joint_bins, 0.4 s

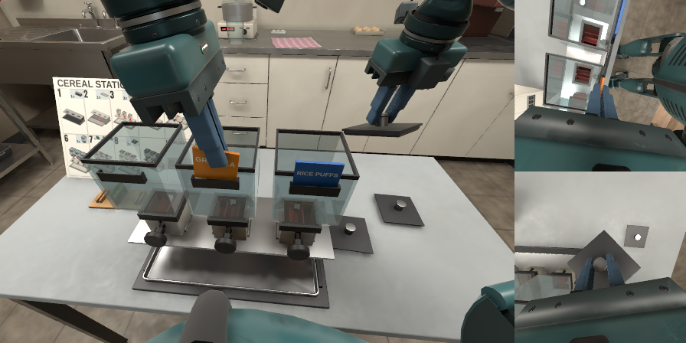R joints 126 63 -100 109 105 -99 46, 423 -301 296, 16 0 -99, 0 -100 0, 23. L joints 114 21 -75 106 121 -94 -12, 316 -6 331, -5 -19 -98, -97 25 0, 3. Torso joints 309. Base. Camera 111 -15 484, 73 -13 -67, -18 -98 0

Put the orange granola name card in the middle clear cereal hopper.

128 129 128 128 128 129 128 40 116 147 131 142 127 149 122 0 129 128 128 128
